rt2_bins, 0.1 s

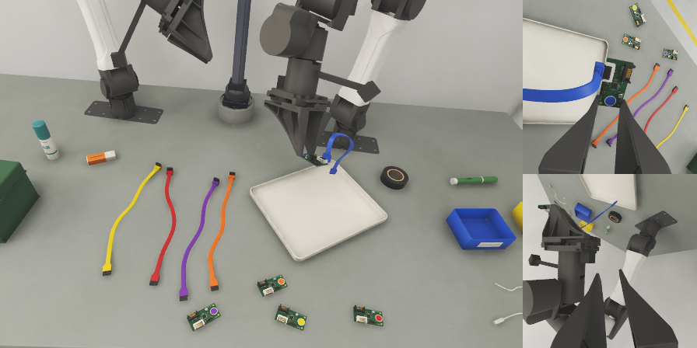R 232 -31 282, -2 84 -54, -71 -39 -59, 21. L 347 169 195, 45 -3 -90, 54 -79 29, 24. Camera 793 104 570, -70 -1 -71, -10 99 9

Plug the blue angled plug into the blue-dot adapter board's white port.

0 128 128 128 128 128 128 184 127 126 120 127 131 125 190
